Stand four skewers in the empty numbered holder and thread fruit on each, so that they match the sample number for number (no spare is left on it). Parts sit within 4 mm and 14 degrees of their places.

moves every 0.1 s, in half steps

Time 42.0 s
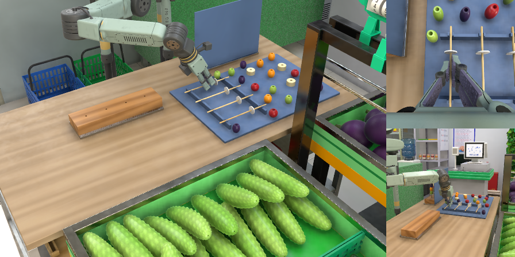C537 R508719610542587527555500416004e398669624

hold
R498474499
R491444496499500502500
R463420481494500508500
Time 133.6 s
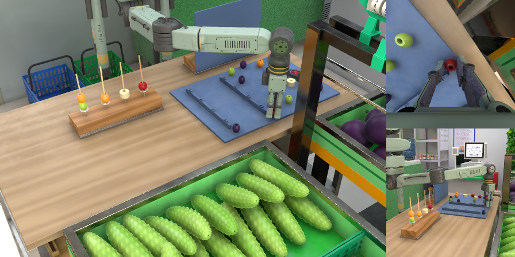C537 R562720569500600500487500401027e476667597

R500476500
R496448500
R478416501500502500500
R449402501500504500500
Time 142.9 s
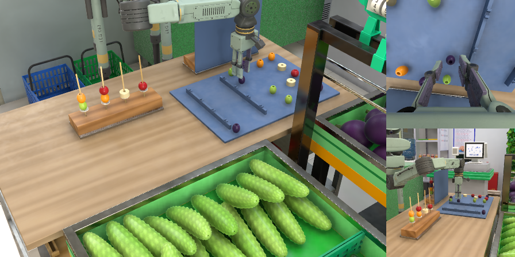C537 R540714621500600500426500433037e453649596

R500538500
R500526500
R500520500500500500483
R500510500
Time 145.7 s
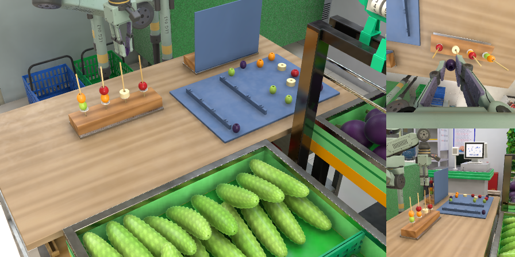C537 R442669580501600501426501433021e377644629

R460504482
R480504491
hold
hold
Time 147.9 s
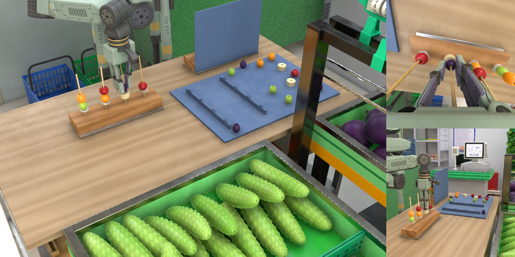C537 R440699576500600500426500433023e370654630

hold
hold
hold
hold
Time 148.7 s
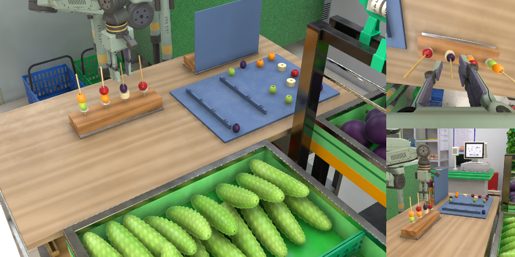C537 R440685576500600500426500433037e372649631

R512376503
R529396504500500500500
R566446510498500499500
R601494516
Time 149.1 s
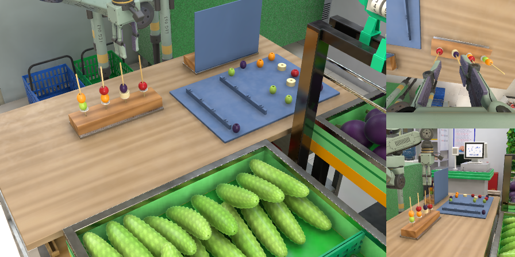C537 R450667578501600499426500433042e380638629

R624526517497500497500
R630538518495500496500e556514436
R635540522493500492500e564524428
R638542521493500492500e573534423
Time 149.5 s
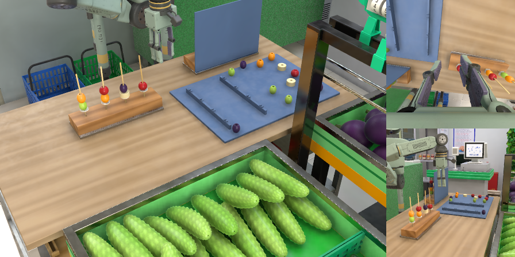C537 R478675582503600496426500433042e392639617

R636542521493500492500e581524434
R634542520493500492500e588528437
R634540520493500492500e596530441
R634540520493500492500e599520453
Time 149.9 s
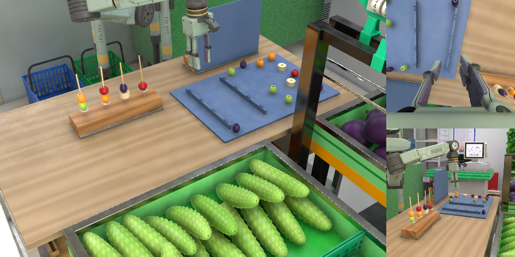C537 R506683586507599491426499433042e412644603

R634540520492500490500e603518462
R634540520492500490500e609534464
R634540520493500492500e614532473
R634542520493500492500
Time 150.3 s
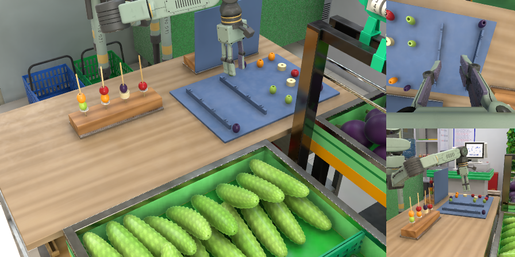C537 R534692590512598486426500433042e435649595

R636540521491500491500
R634540520491500491500
R636542521493500492500
R634542520493500492500
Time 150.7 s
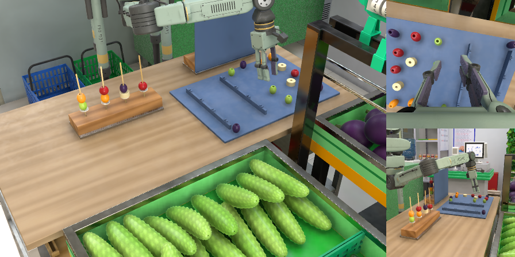C537 R563700594516597481426500433042e460652596

R635540518494498493500
R630538518494500493500
R610534515
R579524510
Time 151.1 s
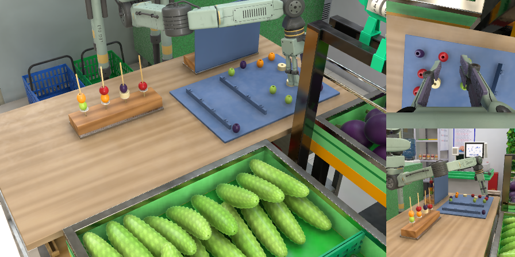C537 R588708598519596479426500433042e484657604

R546514506
R522508501
hold
hold
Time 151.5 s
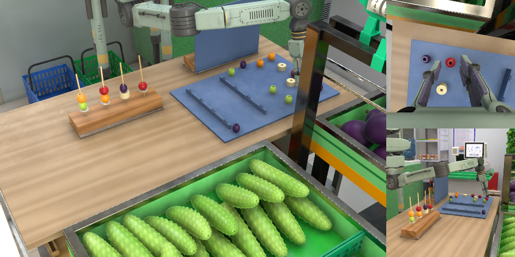C537 R592709598519596479426500433042e490659607

hold
hold
hold
R502518501
R502536501
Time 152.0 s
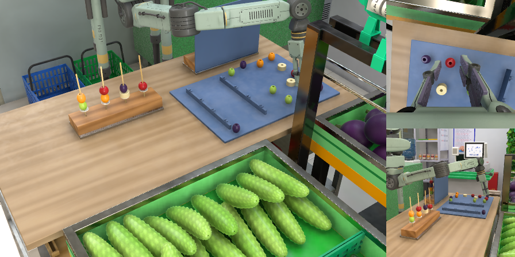C537 R592709598520596478426500433042e490659607

R499544502
R499538502
R500528500
R501516498500498500482
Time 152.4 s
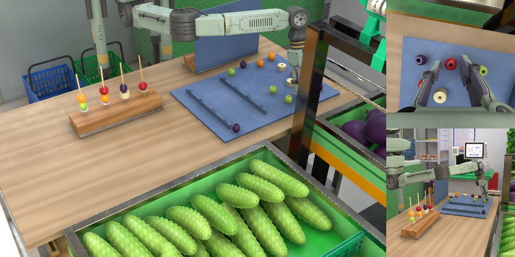C537 R592718599520596478426500433042e490663606

R500510500
R500508500500500500500
R500506500
hold
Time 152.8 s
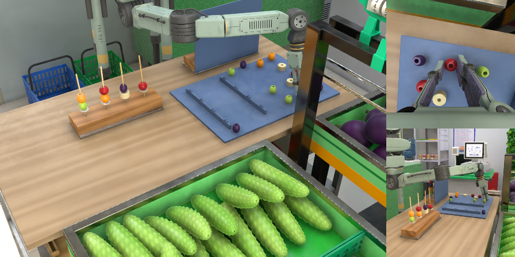C537 R592720598520596478426500433027e490664605

hold
R498478499
R494448499
R474414499
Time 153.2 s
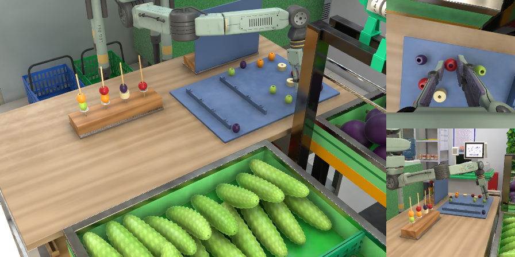C537 R592715598520596478426500433027e489661606

R444402496
R408420493
R381446491e391468459
R367464492
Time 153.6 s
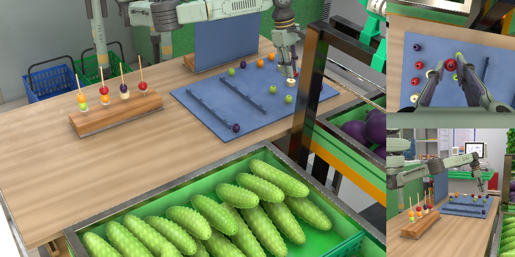C537 R574698597521595478426500433026e473652600

R366470494
R365470493e377494474
R366470494e386520476
R364470490e381520485
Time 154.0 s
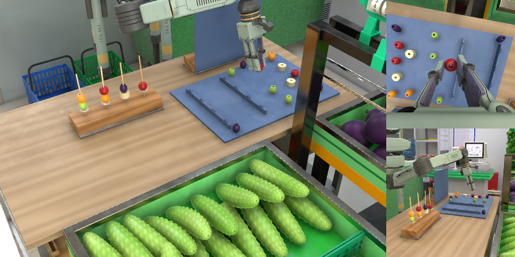C537 R546692596521595478426500432026e446651594

R364470490e377510499
R365470493
R367470492e376496525
R365470491e373496536
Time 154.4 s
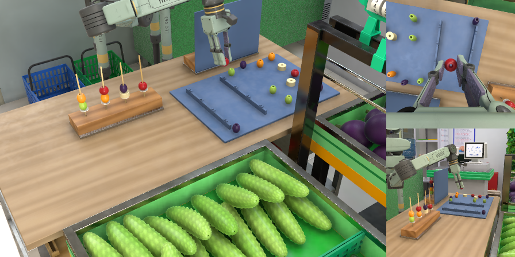C537 R518685595521595478426500433026e419652597

R365470493e380510540
R363468492
R363468492e386516557
R365470493e383494583
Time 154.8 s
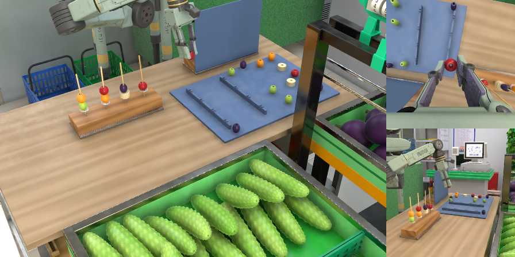C537 R490678593521595478426500433026e394655607

R365470493e388488596
R365468491e397490604
R374470492e415492604
R395476494e439490591
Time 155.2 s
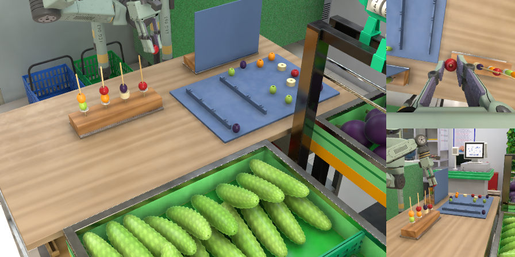C537 R465673592521595478426500433026e372654628

R420482496e460498563
R455490497501500503500
R479496497
R492500498
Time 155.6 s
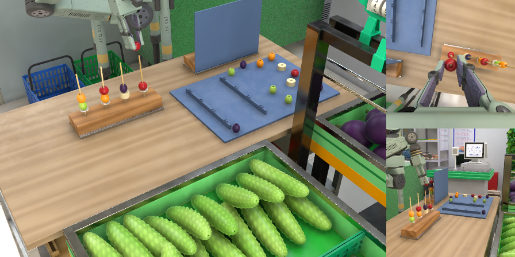C537 R451669592520596478426500432026e366654637

hold
R500500500
hold
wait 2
R509500491
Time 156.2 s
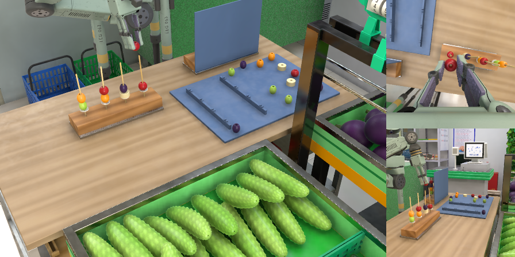C537 R450669592519596478426500433026e366654637

R515502481
R515508481
R510514487
R505522494
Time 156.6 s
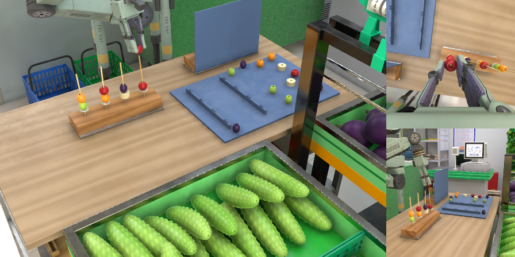C537 R453671588519596479426500433026e368654634

R503532499
R502548501
R500560500
R500566500
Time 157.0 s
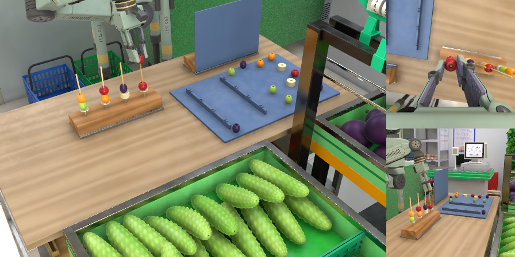C537 R453679588519596478426500433026e366659635

R502568501
R502568501
R503564499
R500544500
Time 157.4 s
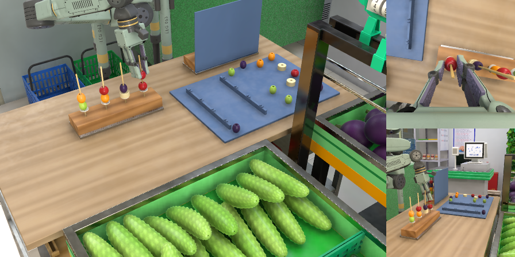C537 R454695588519596478426500433026e364666635

R500520500500500500515
hold
hold
hold
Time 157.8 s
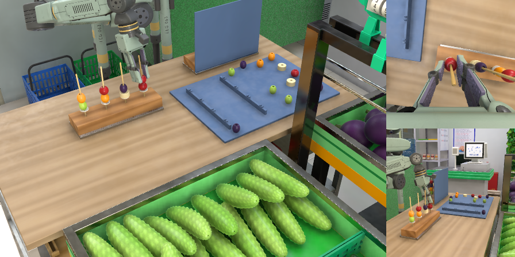C537 R454698588519596478426500433026e363668635

hold
hold
hold
hold
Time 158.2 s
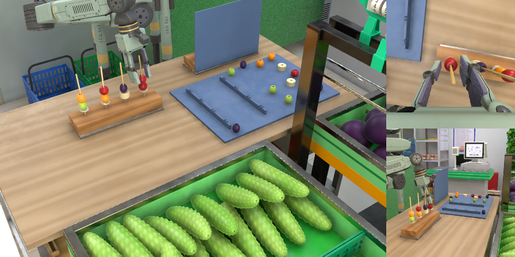C537 R454698588519596478426500433042e363668635

hold
hold
R500474500
R500442500
R500402500
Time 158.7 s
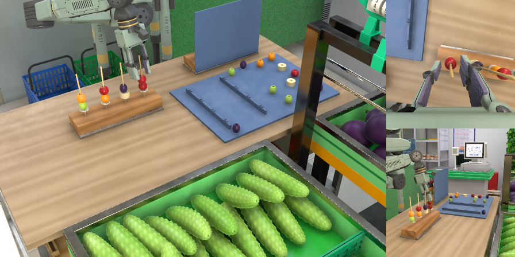C537 R454692588519596478426500433042e364664635

R504382502500500500495
R514386509
R531412519502500501500
R561462539505500504500
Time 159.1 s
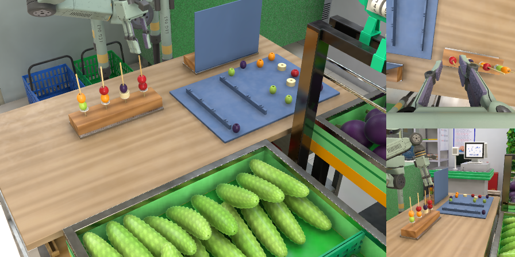C537 R457669590519596479426500433037e370651633

R586514557509500509500
R601546566514500513500e570452449
R606554571517500515500e591472421
R610556572519500515500e611488406
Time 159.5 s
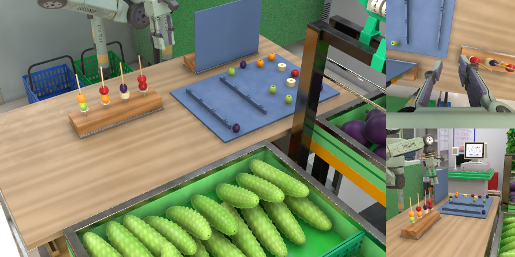C537 R477676603510599488426499433037e385641622

R608554572521500516500e626504404
R607554573520500518500e643518405
R609556574520500518500e649518421
R609556574519500515500e655528435
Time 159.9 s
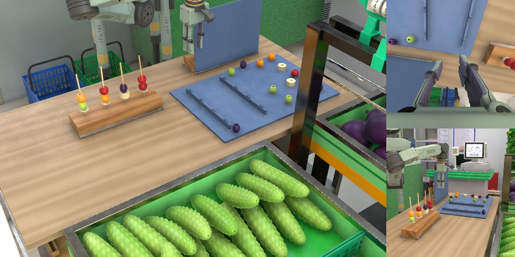C537 R500687618497600503426499433037e414642602

R606552571517500515500e650526457
R606554571519500515500e648520475
R606554571519500515500e645518492
R608554572516500512500e641526501
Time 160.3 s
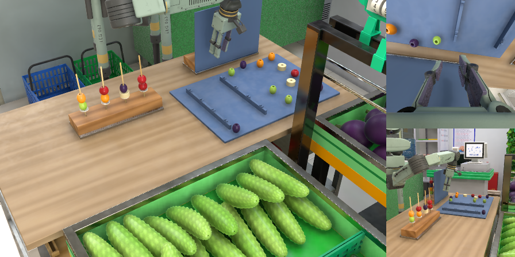C537 R523699633484597516426499433037e447647596

R604552570510500507500e629530511
R588544558505500503500e603524516
R567532542
R540518523
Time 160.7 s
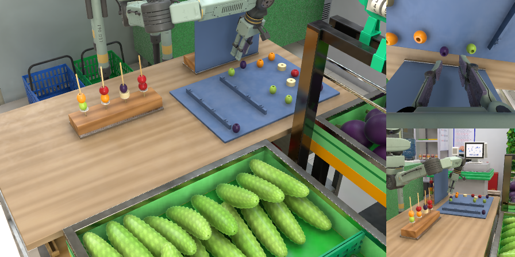C537 R541708646479595521426499432037e470652599

R518508508
hold
hold
R500500500
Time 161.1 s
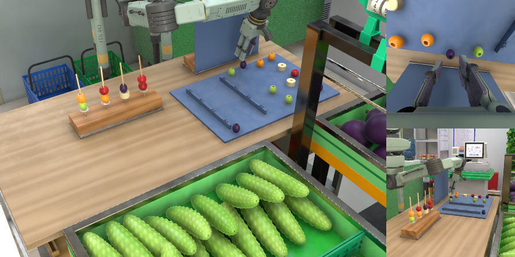C537 R544709647480596521426499433037e472652600

hold
hold
R499518502
R498536504
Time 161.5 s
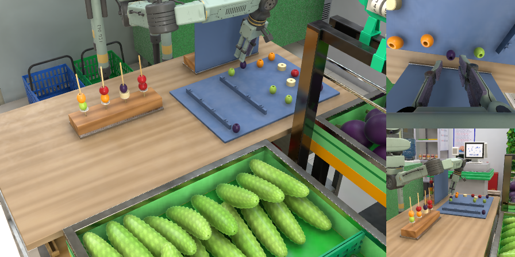C537 R544710647480596521426500433037e472653599

R499544502
R499540502
R499528502
R500516500500500500483
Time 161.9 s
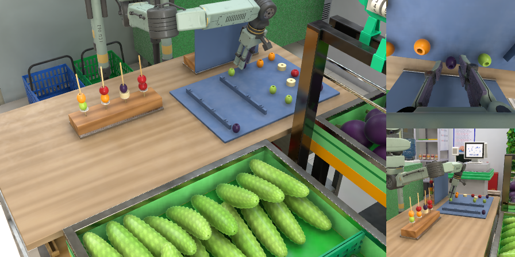C537 R544719648480596521426500433037e473656598

R500510500
R500510500
hold
hold
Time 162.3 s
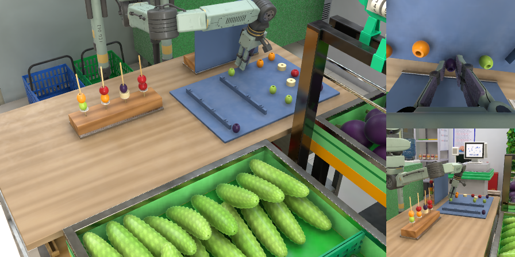C537 R544720648480596521426500433022e473657598

hold
hold
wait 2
R501474498
R495448496
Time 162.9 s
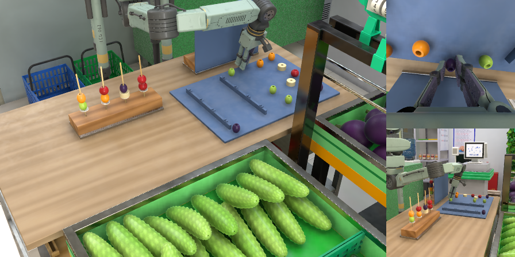C537 R544719647480596522426500433021e473656598

R472428479501498498500
R448424456501492498500
R424434434500480496500
R408448422500466491500
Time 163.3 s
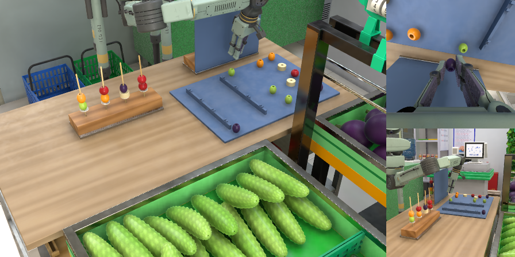C537 R534703639481596520431502428021e460650597

R403458418499452488500
R402460415500442487500e393522484
R405460419497436488500e396518492
R409462421496434489500e395492509
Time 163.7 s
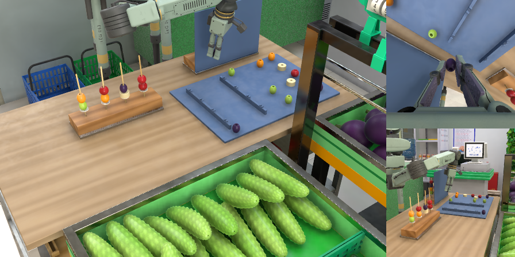C537 R513695622485598512464506407021e436653594

R409462421495430491500e390472524
R408462422494430493500e393474532
R410462423494432493500e397478538
R408462422494432495500e400486540
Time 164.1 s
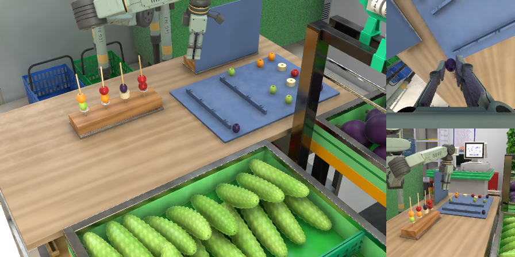C537 R494687606489599502514503401021e413648600

R405464423493432497500e404488546
R404464425492432498500e409486555
R405466428491434500500e416496554
R404468427490432502500e421498556
